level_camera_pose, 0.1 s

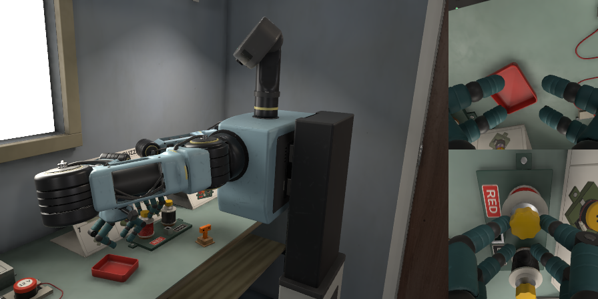R -247 521 1160, 0 100 0, -84 0 55, 26, tips 18 -19 132, 19 23 133, -19 16 131, -19 -17 131. L -270 490 870, 0 100 0, -71 -1 -70, 32, tips 19 24 109, 19 -24 109, -19 -24 110, -19 24 109. Base. Camera 622, 1 24 97, 100 -3 0
R438630540500600500416500555026t500500500i500500500m500500500r500500500 L432623467500600500429499430032t500500500i500500500m500500500r500500500 B500500500

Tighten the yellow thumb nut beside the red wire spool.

R438630540500600500415500552009t500518490i500466482m500474484r500526485
